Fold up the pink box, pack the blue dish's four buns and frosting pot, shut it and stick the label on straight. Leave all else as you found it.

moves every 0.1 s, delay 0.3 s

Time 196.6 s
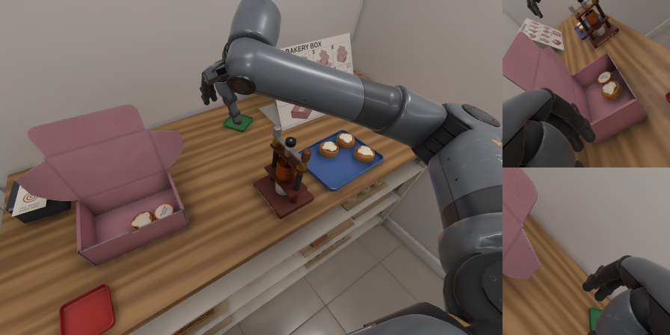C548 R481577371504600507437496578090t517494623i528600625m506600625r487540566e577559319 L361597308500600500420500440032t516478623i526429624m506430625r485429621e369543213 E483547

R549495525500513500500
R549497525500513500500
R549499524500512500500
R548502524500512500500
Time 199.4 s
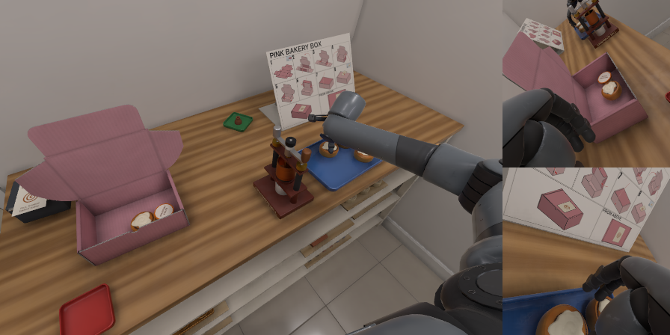C548 R570635407511599497528500596089t517494624i528599625m506600625r487540566e596572303 L361597308500600500420500440032t516478623i526429624m506430625r485429621e369543213 E483547

Rt500504500i500498500m500499500r500500498
Rt500504500i500497500m500496500r500500501
Rt500503500i500498500m500497500r500500499
Rt500503500i500498500m500498500r500500499
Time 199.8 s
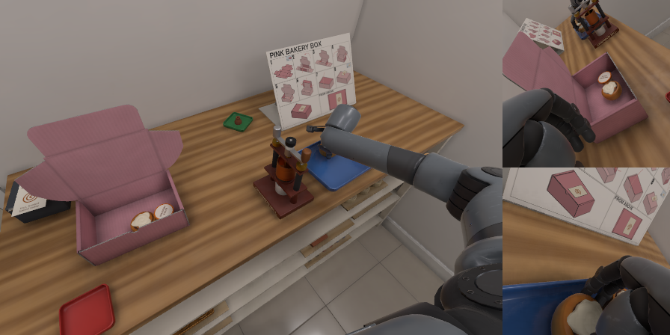C548 R571645407511599496528500596067t517505624i527588625m506589625r487540566e593577303 L360597308500600500420500440032t516478623i526429624m506430625r485429621e369543213 E483547

R500500500t500503500i500498500m500498500r500500497
hold
Rt500503500r500501498
Ri500498500m500498500
Rt500503500
Ri500498500
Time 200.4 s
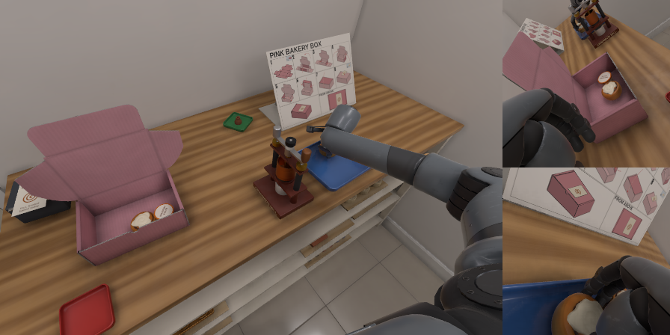C548 R571645407511599497528500596058t517510624i527585625m506584625r487541563e593577303 L360597308500600500420500440032t516478623i526429624m506430625r485429621e369543213 E483547

R500498500i500498500m500498499
R500491500
R500481500t500501500
R500470500r500499501
R500462499
R497456498500499500500r500499502e509479500
R492453497500497500500e508477501
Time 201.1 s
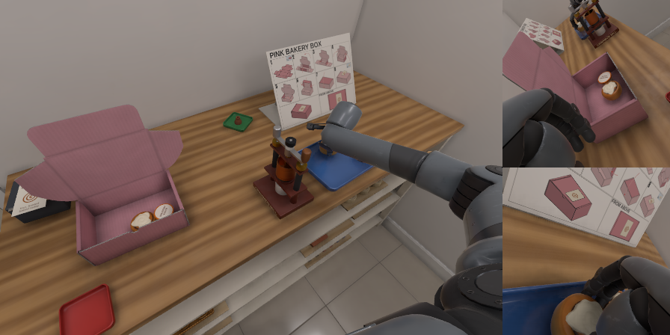C548 R571641407512599497527500596055t517511624i527583625m506582624r487541563e594575302 L360597308500600500420500440032t516478623i526429624m506430625r485429621e369543213 E483547

R486452496500494500500
R481452494500492501500r500500501
R477452493501491501500
R475453492501490501500
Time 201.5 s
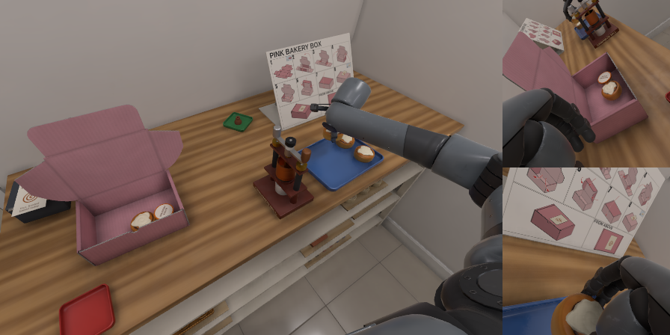C548 R569623407512599497526500597055t517511624i527583625m506582624r487540564e598567302 L360597308500600500420500440032t516478623i526429624m506430625r485429621e369543213 E483547

R474452492500489501500
R474452492500489502500
R472454491501489502500
R470456490501489501500e497485504
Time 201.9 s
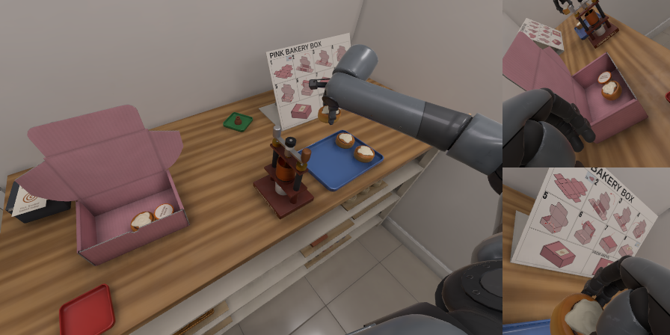C548 R560603404510599500513498599055t517511624i527583625m506582624r487540565e600560302 L360597308500600500420500440032t516478623i526429624m506430625r485429621e369543213 E483547

R467460488500488501500
R463465485500487501500
R458474481500487501500
R455480479500487501500
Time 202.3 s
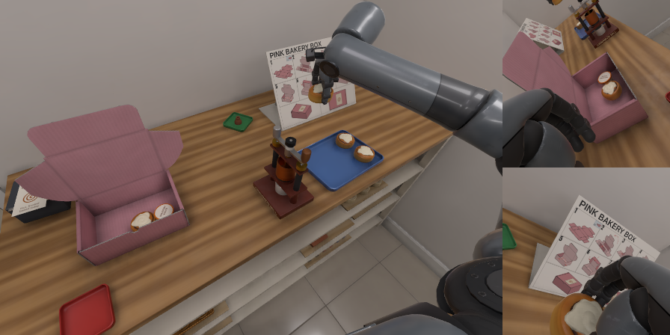C548 R548583401508600503496497600055t517511624i527583625m506582624r487540565e599554304 L360597308500600500420500440032t516478623i526429624m506430625r485429621e369543213 E483547

R452488477500487501500
R452495476500488500500
R452499475500488500500
R452500475500488500500e485502511
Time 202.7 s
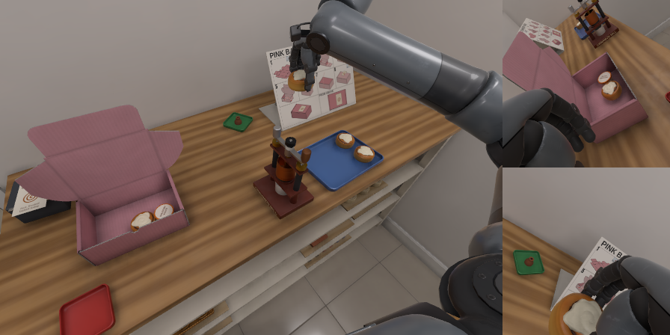C548 R529571394506600505477497597055t517511624i527583625m506582624r487540565e595552308 L360597308500600500420500440032t516478623i526429624m506430625r485429621e369543213 E483547

R452503475500488500500
R452504475500488501500
R453507474500488501500
R453509474500488501500
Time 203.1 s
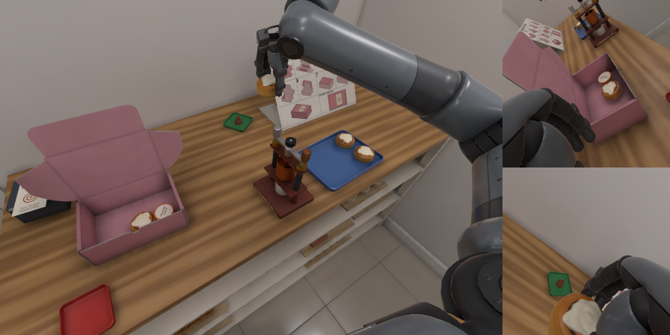C548 R508569383506600506459497591055t517511624i527583625m506582624r487540565e589553313 L361597308500600500420500440032t516478623i526429624m506430625r485429621e369543213 E483547

R454513474500488501500
R455515475500488501500
R456518475499488501500
R457519474499488501500e477509507
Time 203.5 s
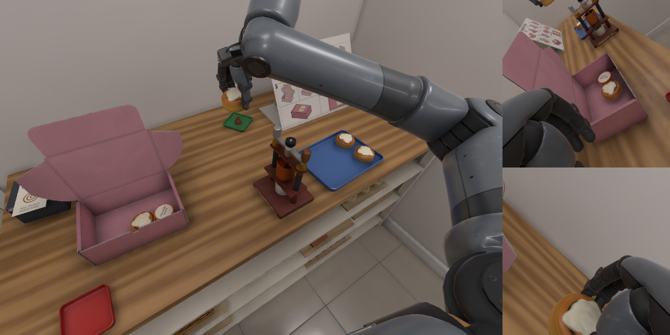C548 R487572373504600507444496583055t517511624i527583625m506582624r487540565e580556318 L361597308500600500420500440032t516478623i526429624m506430625r485429621e369543213 E483547

R458521474500488501500e476509506
R459523475500489501500e475511505
R459525475500489501500
R459524475500488501500
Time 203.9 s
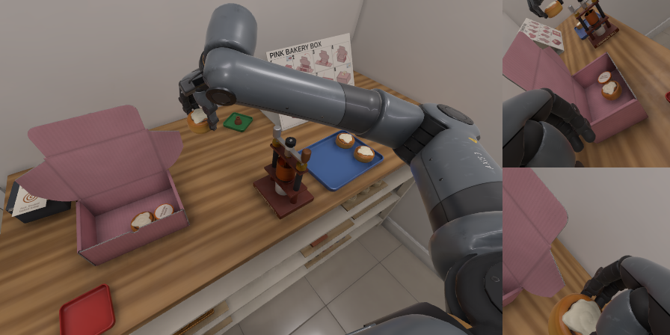C548 R468580362502600507430496571055t517511624i527583625m506582624r487540565e569561322 L361597308500600500420500440032t516478623i526429624m506430625r485429621e369543213 E483547

R460524475500488501500
R459524475500489502500
R459524475500489502500
R459524475500489501500
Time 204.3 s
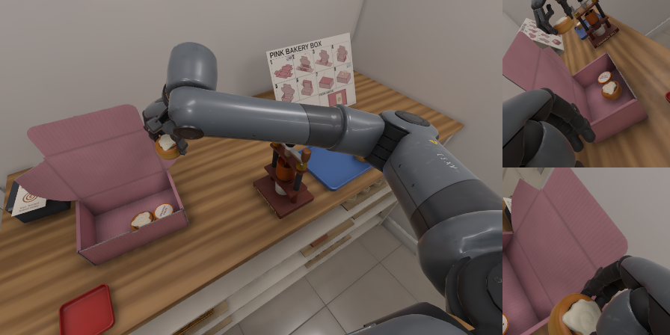C548 R450590351500600507419496558055t517511624i527583625m506582624r487540565e557565324 L361597308500600500420500440032t516478623i526429624m506430625r485429621e369543213 E483547

R459524475500489501500
R459525475500488501500e468507494
R460525475500488502500e468505493
R461526476500489502500
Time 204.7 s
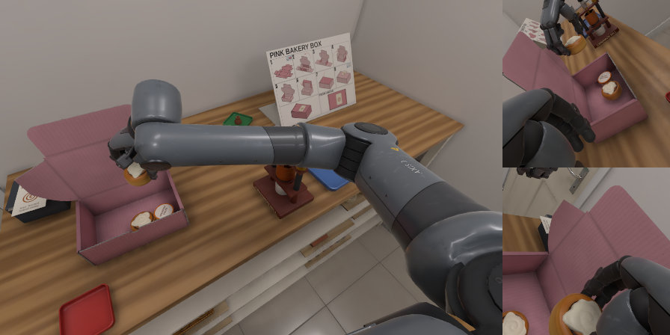C548 R434599342498600507411495545055t517511624i527583625m506582624r487540565e544571324 L360597308500600500420500440032t516478623i526429624m506430625r485429621e369543213 E483547

R468532478499491501500
R477535483499494501500
R489524491500497501500
hold
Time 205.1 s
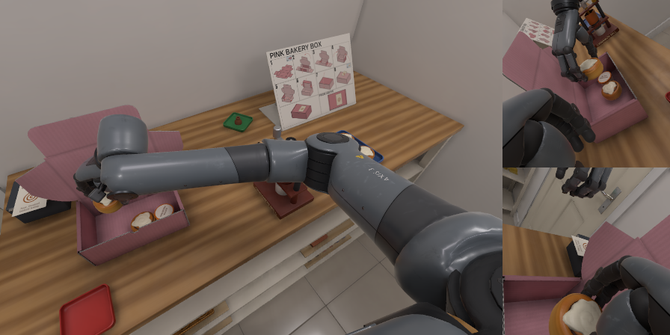C548 R413612330495600506404494527055t517511624i527583625m506582624r487540565e530574321 L361597308500600500420500440032t516478623i526429624m506430625r485429621e369543213 E483547

R501500500
hold
R500502500
R501515499
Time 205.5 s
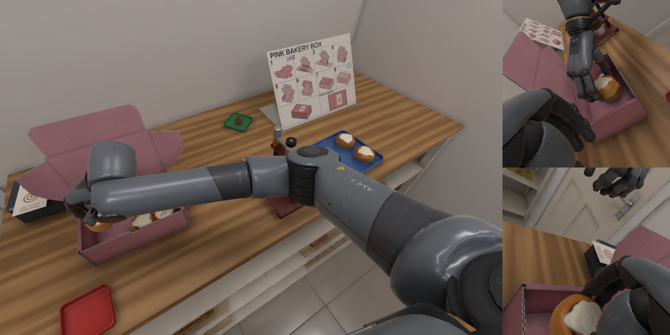C548 R407622326494600505402494521055t517511624i527583625m506582624r487540565e524578317 L361597308500600500420500440032t516478623i526429624m506430625r485429621e369543213 E483547

R502529498
R503536497
R502536497
R501530498
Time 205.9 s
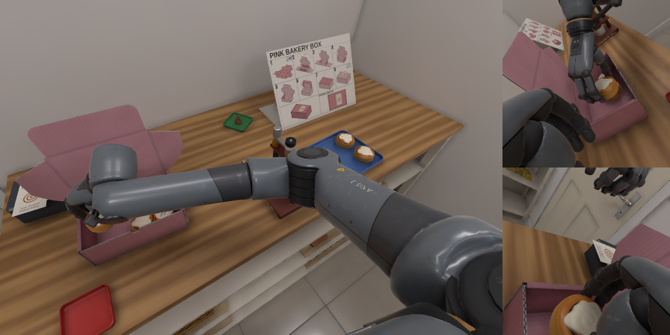C548 R407624325494600505403493521055t517511624i527583625m506582624r487540565e524579317 L361597308500600500420500440032t516478623i526429624m506430625r485429621e369543213 E483547

R501523499
R501519499
R500515500
R500509501
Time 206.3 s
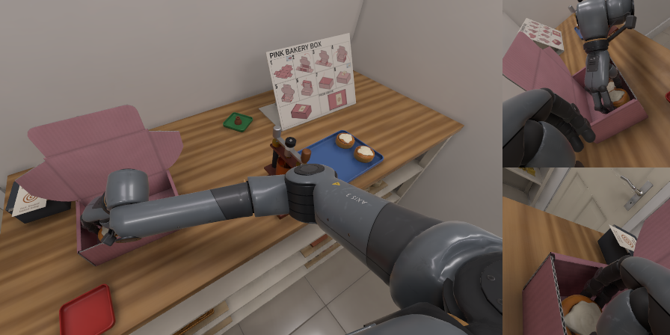C548 R408639324494600505403493521055t517511624i527583625m506582624r487540565e524586313 L360597308500600500420500440032t516478623i526429624m506430625r485429621e369543213 E483547

hold
hold
Rt501500500m500500501
R501500500t500496501i500504501m500504501r500500501
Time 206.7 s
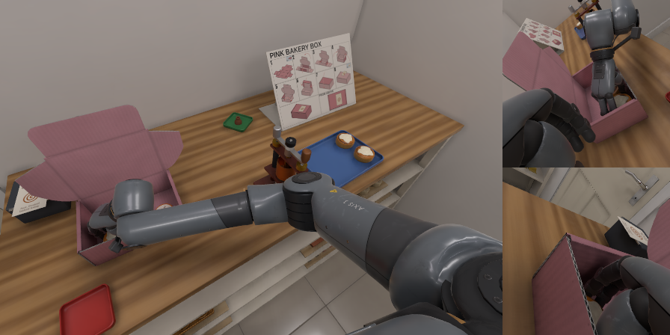C548 R408645324494600505403493521055t517511624i527583625m506582624r487540565e524588311 L361597308500600500420500440032t516478623i526429624m506430625r485429621e369543213 E483547

Rt500488501i501511501m500512501
Rt500484500i501513500m500516500r500500501
Ri501512499m500513499
hold
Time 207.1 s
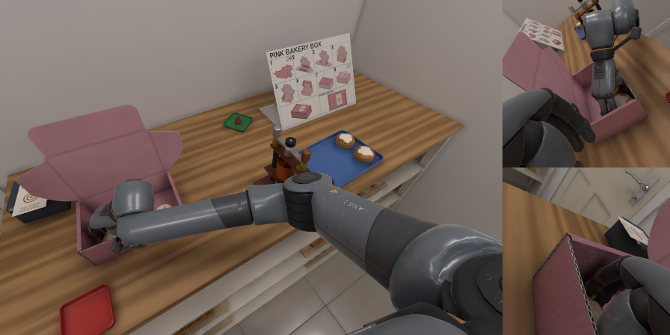C548 R408646324494600505403493521061t517508624i527585625m506585625r487540566e524588311 L361597308500600500420500440032t516478623i526429624m506430625r485429621e369543213 E483547

R500499500
R500496500e500496503
R501490501e501493506
R504473506
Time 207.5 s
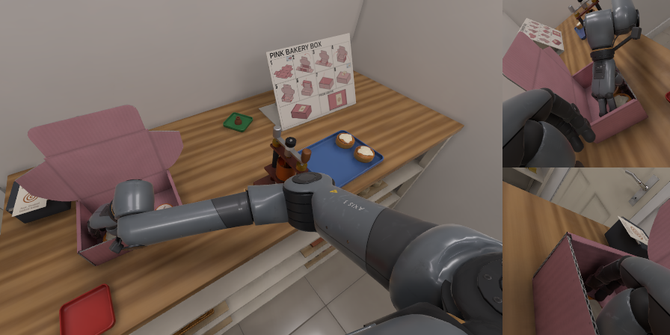C548 R408646324494600505403493521089t517494624i528599625m506600624r487540566e524589311 L361597308500600500420500440032t516478623i526429624m506430625r485429621e369543213 E483547

R507455511
R510447514
R514448516500501500500
R523455517500504499500
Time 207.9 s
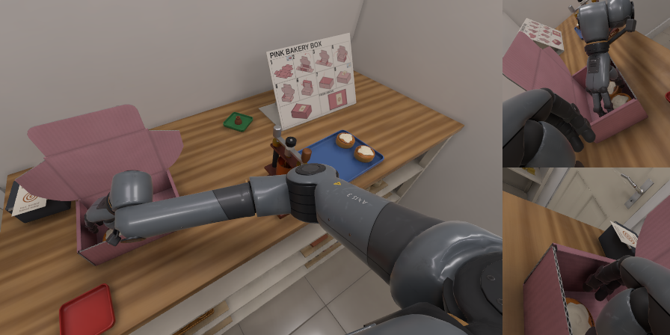C548 R409640325494600505403493521090t517494624i528600625m506600624r487540566e526585314 L361597308500600500420500440032t516478623i526429624m506430625r485429621e369543213 E483547

R534463518500506499500e530484513
R541469520500508499500e536486511
R544472521500509499500e538487508
R545473520500510499500
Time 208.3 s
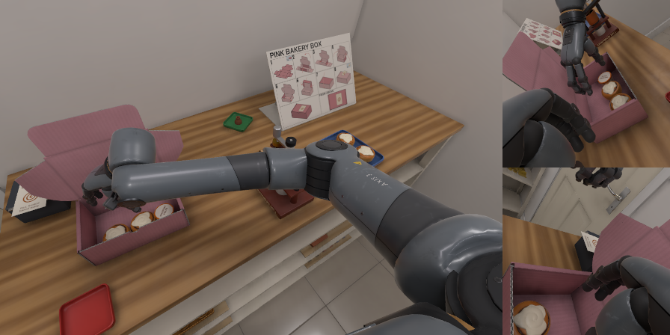C548 R417616333495600505403493525090t517494624i528600625m506600624r487540566e532577320 L361597308500600500420500440032t516478623i526429624m506430625r485429621e369543213 E483547

R545473520500510499500
R544473520500510498500
R545473521500510498500
R544473521500510499500
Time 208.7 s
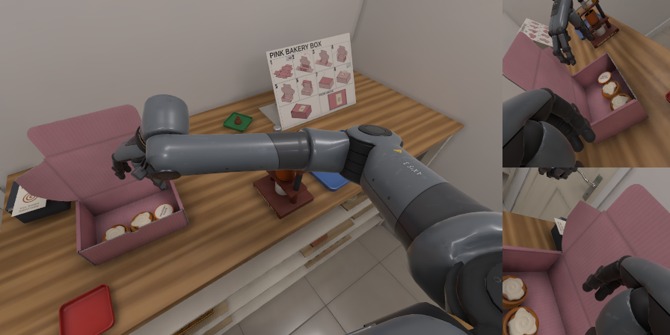C548 R434605340496600507407493536090t517494624i528600625m506600624r487540566e548571323 L360597308500600500420500440032t516478623i526429624m506430625r485429621e369543213 E483547

R545473521500510499500
R545474520500510498500
R545474520500510498500
R546475521500510499500e531482490
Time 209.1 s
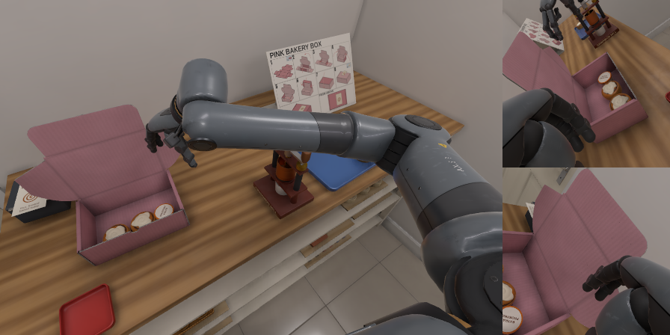C548 R455592350498600508414494551090t517494624i528600625m506600624r487540566e564566323 L361597308500600500420500440032t516478623i526429624m506430625r485429621e369543213 E483547

R546477521500509499500e531481488
R547480521500509499500
R549482521500510499500
R550485521500510499500
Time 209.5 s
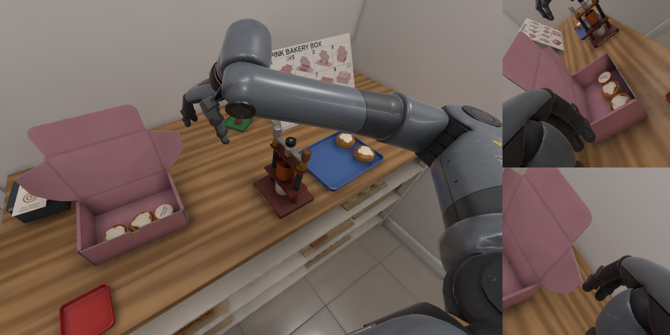C548 R476581359500600508423495563090t517494624i528600625m506600624r487540566e578559319 L361597308500600500420500440032t516478623i526429624m506430625r485429621e369543213 E483547

R550488522500510499500
R550492522500510499500
R551495521500510500500
R551497521500509500500
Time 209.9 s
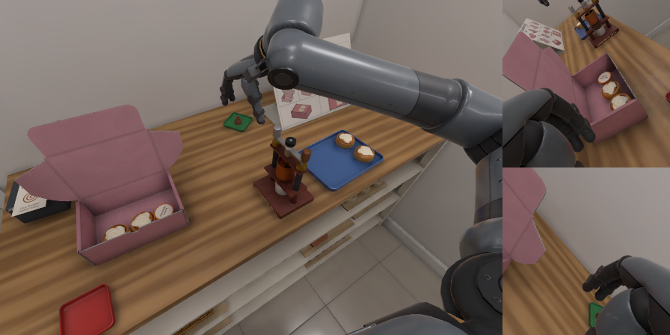C548 R497574367502600508433496574090t517494624i528600625m506600624r487540566e591553311 L360597308500600500420500440032t516478623i526429624m506430625r485429621e369543213 E483547

R552498521500509499500e520485477
R552500521500510499500e517485478
R552502520500510500500e514485479
R551507519500510500500
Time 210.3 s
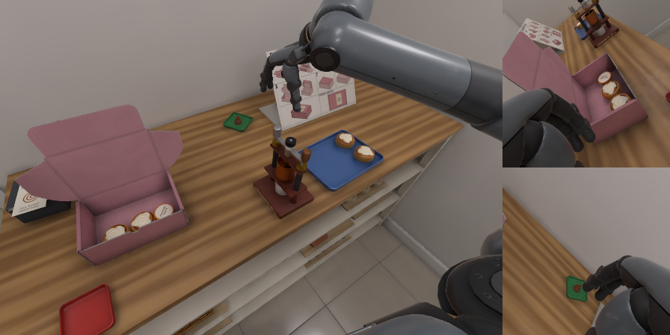C548 R519572376503600507444496583090t517494624i528600625m506600624r487540566e601548302 L360597308500600500420500440032t516478623i526429624m506430625r485429621e369543213 E483547

R551512519500510499500
R550518518500511499500
R548523517500511499500
R545529515499511499500
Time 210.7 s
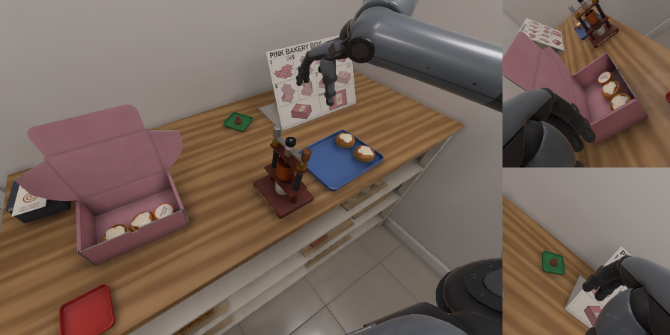C548 R542574384505600506457497590090t517494624i528600625m506600624r487540566e608542292 L361597308500600500420500440032t516478623i526429624m506430625r485429621e369543213 E483547

R543533513499511499500
R541535512500511498500
R540537512500511498500
R540538512500511499500
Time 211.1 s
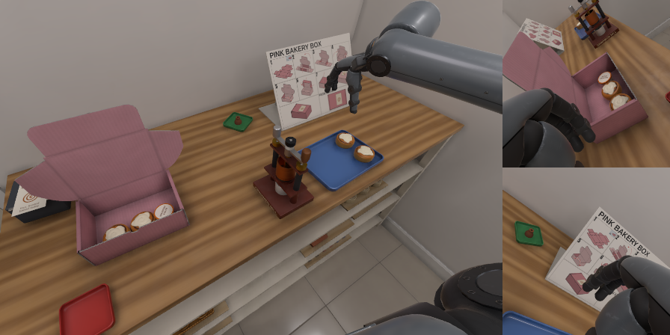C548 R562584391507600504472498596090t517494624i528600625m506600624r487540566e610540287 L360597308500600500420500440032t516478623i526429624m506430625r485429621e369543213 E483547

R540537511500510499500
R540538511499510498500
R540538512500511498500
R537539511500510499500
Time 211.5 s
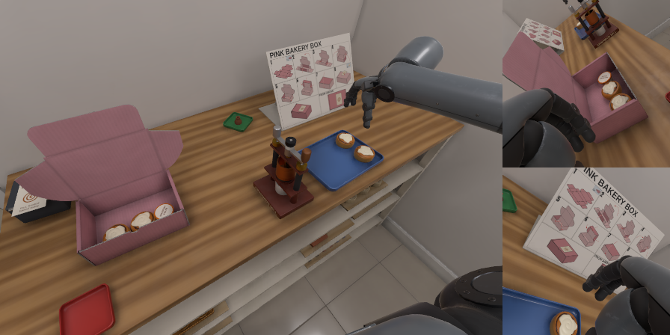C548 R580600396509600502488499599090t517494624i528600625m506600624r487540566e611544286 L360597308500600500420500440032t516478623i526429624m506430625r485429621e369543213 E483547

R533542510500509499500e495520509
R523548507500506499500e494523507
R511548504501503499500
R503531501
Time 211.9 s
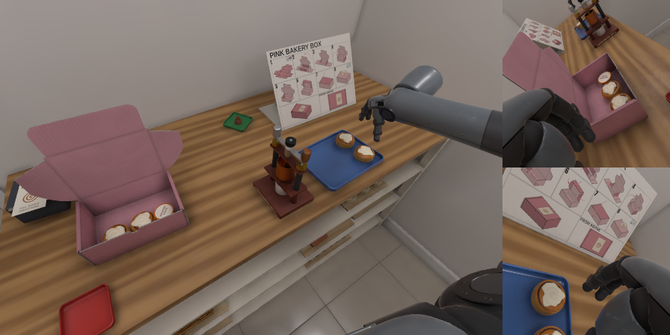C548 R597617400511599499502500600090t517494624i528600625m506600624r487540566e611552288 L360597308500600500420500440032t516478623i526429624m506430625r485429621e369543213 E483547

R500511500
hold
hold
hold
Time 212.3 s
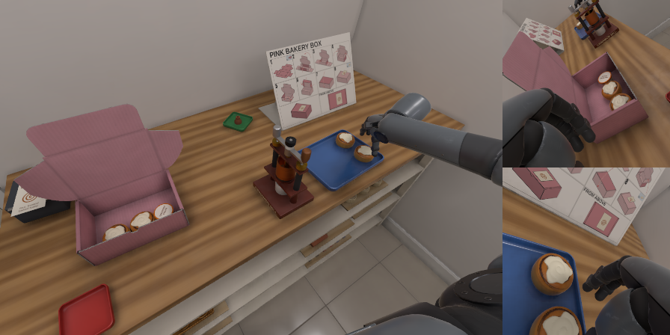C548 R602633401512599499507500600090t517494624i528600625m506600624r487540566e608561290 L360597308500600500420500440032t516478623i526429624m506430625r485429621e369543213 E483547

hold
R500511500t500505500i500495500m500494500
R499522499t500510500i499489500m500488500
R498527498t500510500i499489500m500487501
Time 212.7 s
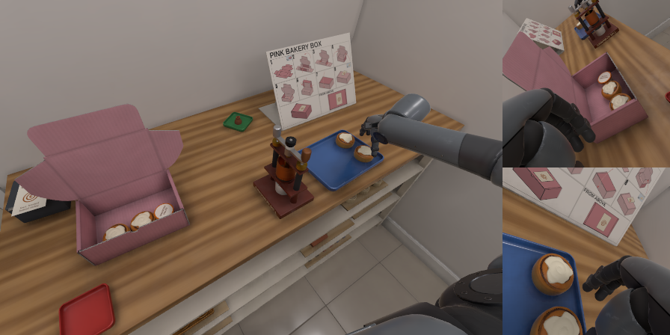C548 R602633401512599499507500600090t517494624i528600625m506600624r487540566e608561291 L360597308500600500420500440032t516478623i526429624m506430625r485429621e369543213 E483547

R499524499t500509499i499490499m500489500
R500516499t500503500i500496500m500495500
Rt500503500i500497500m500497500
Rt500501500m500499500
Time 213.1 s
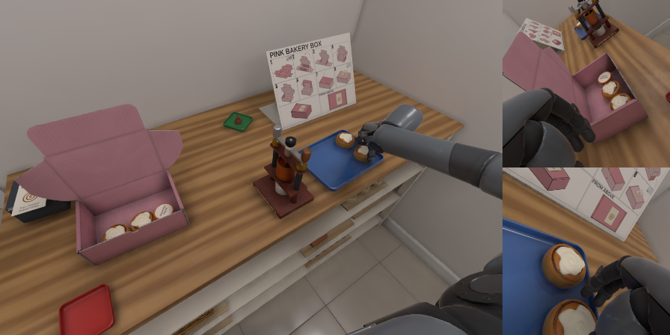C548 R601642400512599499507500600068t517504624i527588625m506588625r487540566e607565291 L360597308500600500420500440032t516478623i526429624m506430625r485429621e369543213 E483547

R500500500t500503500i500498500r500500499
Ri500498500m500499500r500500498
Rt500503500i500498500m500498500r500500497
Ri500498500
Rt500503500i500498500r500501498
Ri500498500m500498500
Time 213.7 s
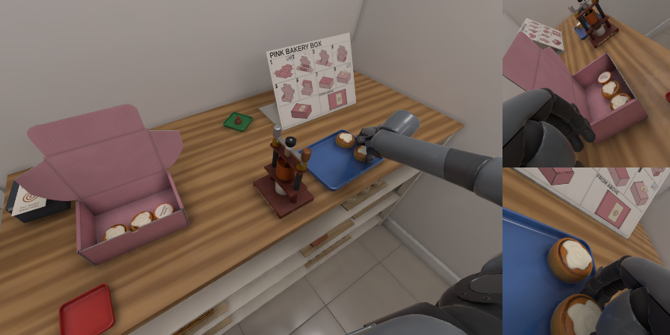C548 R601645400512599499507500600060t517507624i527584625m506584625r487540565e606568291 L360597308500600500420500440032t516478623i526429624m506430625r485429621e369543213 E483547

Rt500503500i500498500
R500499500i500498500
R500491500m500498500
R500481500
R500470500t500501500r500500501
R499461499
R494456498499498500500r500499502
